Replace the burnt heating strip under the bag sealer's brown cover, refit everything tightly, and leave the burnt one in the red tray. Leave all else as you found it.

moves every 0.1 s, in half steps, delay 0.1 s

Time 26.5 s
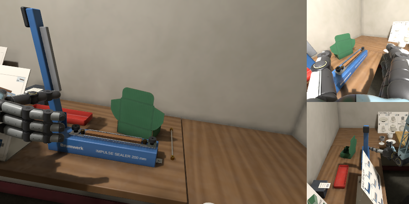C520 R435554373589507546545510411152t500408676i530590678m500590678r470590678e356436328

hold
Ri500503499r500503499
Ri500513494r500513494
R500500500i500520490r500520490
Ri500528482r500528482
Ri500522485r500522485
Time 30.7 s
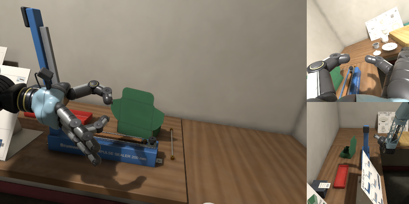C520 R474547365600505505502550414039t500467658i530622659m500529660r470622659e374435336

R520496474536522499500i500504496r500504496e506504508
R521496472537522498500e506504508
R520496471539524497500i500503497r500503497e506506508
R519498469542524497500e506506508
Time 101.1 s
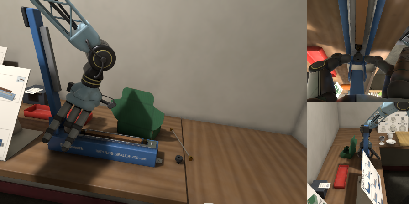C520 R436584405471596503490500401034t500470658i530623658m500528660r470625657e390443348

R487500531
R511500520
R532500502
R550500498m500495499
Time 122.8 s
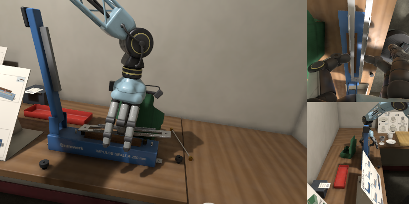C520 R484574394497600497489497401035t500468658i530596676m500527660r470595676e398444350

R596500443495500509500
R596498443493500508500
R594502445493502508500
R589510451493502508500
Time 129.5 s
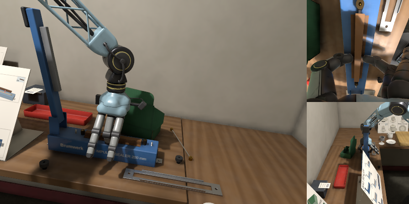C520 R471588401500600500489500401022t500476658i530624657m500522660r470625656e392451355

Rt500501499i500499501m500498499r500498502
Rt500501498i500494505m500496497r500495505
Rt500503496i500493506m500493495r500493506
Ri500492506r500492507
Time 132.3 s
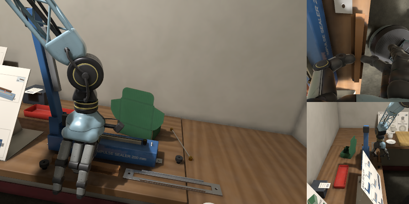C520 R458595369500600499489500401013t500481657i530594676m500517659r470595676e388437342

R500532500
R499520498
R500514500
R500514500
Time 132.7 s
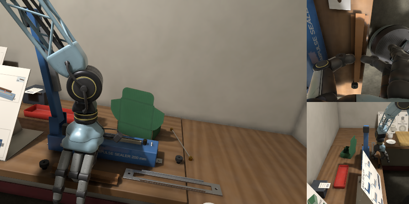C520 R458602369500600499489499401013t500481657i530594676m500517659r470595676e391441347

hold
hold
hold
Rt500503499m500495498
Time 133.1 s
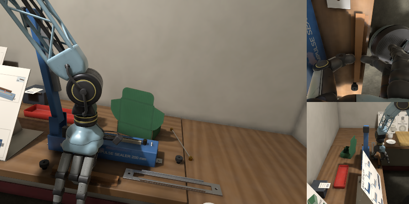C520 R458603369500600500489500401013t500481657i530594676m500517659r470595676e392442348

Rt500499500m500499500
Rm500501500
hold
Rt500499499m500501499
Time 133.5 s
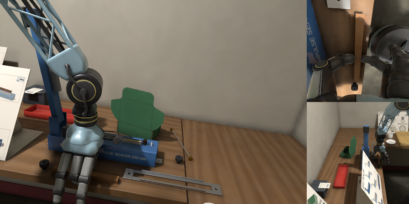C520 R458603369500600500489500401015t500480657i530594676m500518660r470595676e392442348

Rt500499500
Rt500495500m500504500
Rt500495500m500505500
Rt500496500i500504498m500503500r500504498
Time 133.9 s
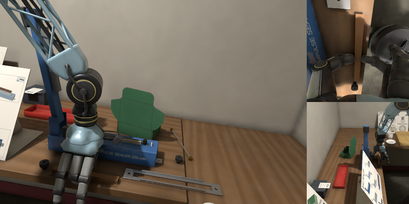C520 R458603369500600500489500401020t500477657i530594676m500520659r470595676e392442348

Ri500516492m500502500r500516491
Ri500520489r500522487
Rt500500501i500519488r500522486
R500494500i500515489r500515489
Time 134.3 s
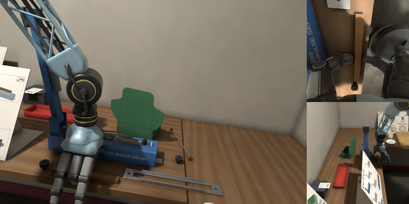C520 R458603369500600500489500401025t500475657i530610668m500523659r470612667e392442348

R500482500t500500501i500511491m500500501r500508493
R500466500t500504500i500508493m500497500r500504496
R500454500t500505500m500496500
R500440500m500495500
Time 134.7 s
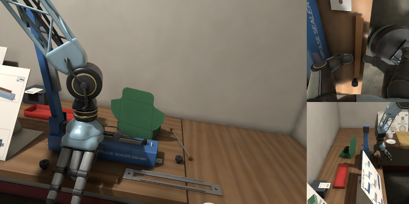C520 R458598369500600500489500401023t500476658i530623658m500522660r470619662e390440345

R501426502t500504500m500495500
R511418514t500503500m500496500
R525424537t500503500m500495500
R539446561t500503500m500495500
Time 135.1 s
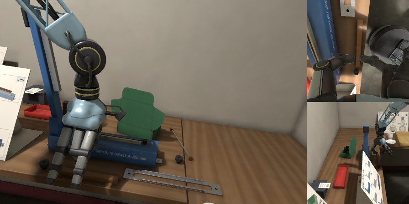C520 R459583371500600500489500401013t500480658i530624657m500517660r470620661e386433337

R550474578t500504500e510536541
R558496587t500504500
R559504589t500501499i500499501m500498499r500504496
R554504580i500500501m500500501r500505496
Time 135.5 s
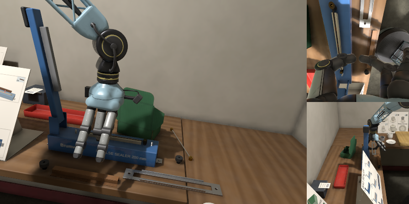C520 R469578387500600499489499401005t500484658i530624657m500512660r470620661e387438343

R543506566t500500499m500499500
R531514547t500503499i500497503m500496498r500503497
R519522526t500500501i500499500m500499499r500503497
R508520509t500501501i500501499m500501501r500504496
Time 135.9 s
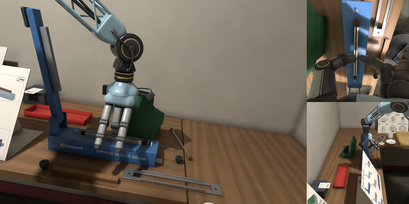C520 R478579400500600499489499401002t500485657i530623658m500510659r470621660e394447352

R500510503i500502498r500503497
R500502500t500501500m500502501
Rr500503497
Rr500503497
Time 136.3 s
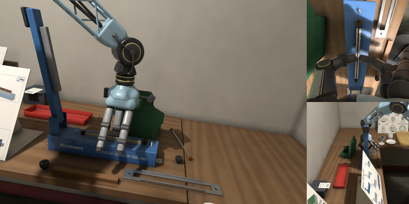C520 R478582400500600499489499401004t500485658i530624657m500512660r470619662e395449353

Rr500503497
hold
Rr500503497
Rr500503497
hold
Rr500505496
R500502500
R500508500
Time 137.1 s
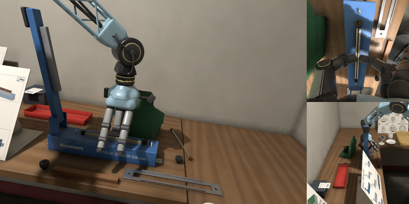C520 R478582400500600500489500401004t500485658i530624657m500512660r470616665e395448353

R500512500r500505496
R500512500r500504496
R500510500501500502500
R500508500r500504496
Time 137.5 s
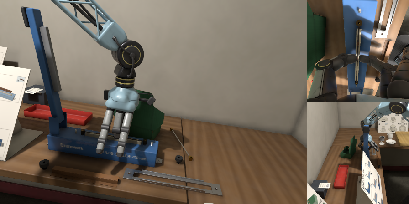C520 R478584401500600500489500401004t500485658i530624657m500512660r470622660e395449354

R500508500
R498508501
R498508501
R500506500
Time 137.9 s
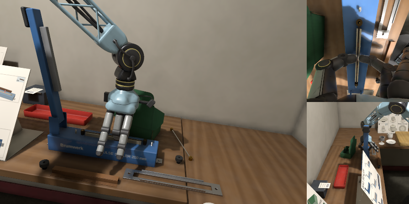C520 R478585401500600500489500401004t500485658i530624657m500512660r470621660e396450355

R502506499
R502508499
R500500500r500505496
hold
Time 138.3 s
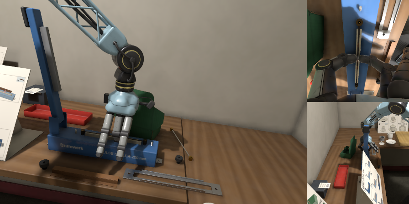C520 R478587401500600500489500401003t500485658i530624657m500512659r470621660e397451355

Rm500501502r500503497
hold
hold
hold
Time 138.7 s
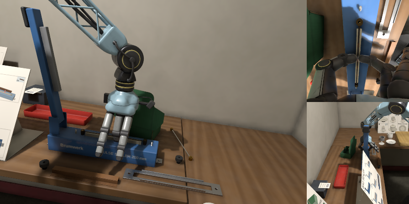C520 R478586401500600500489500401003t500485658i530624657m500512660r470625657e397450355

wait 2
R500502500
R500504500
Rm500500501
Rm500496501
R500504500
Rm500496501
Rt500503499i500499501m500498499r500498502
Rt500506497i500494505m500494496r500493506
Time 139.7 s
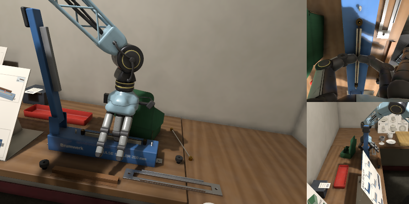C520 R478586401500600500489500401000t500485658i530624657m500509660r470625657e397451355

R500506500t500509495i500493506m500490493
Ri500492506r500492506
Rt500509495i500492506m500488493r500492506
Ri500492506r500492506
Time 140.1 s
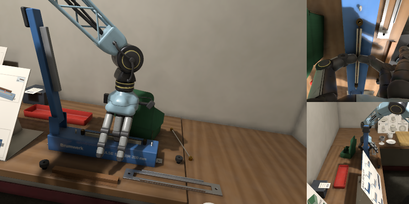C520 R478587401500600500490500401000t500486658i530617663m500509659r470617663e397451355

Ri500492505r500492505
R500500500i500492505m500488494r500492505
R500498500i500492505r500492505
R500494500i500492505r500492505
